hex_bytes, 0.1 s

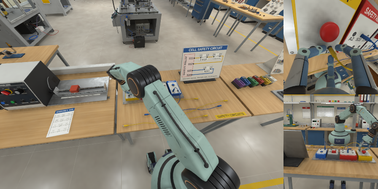R -68 646 476, 46 89 -4, 88 -46 -10, 28, tips 0 -22 146, 19 11 147, -19 11 147. Base. Camera 715, 0 81 58, 100 0 0

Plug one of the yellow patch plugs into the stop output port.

8008137F88CD805801C1E800800800800800800800800800800800800
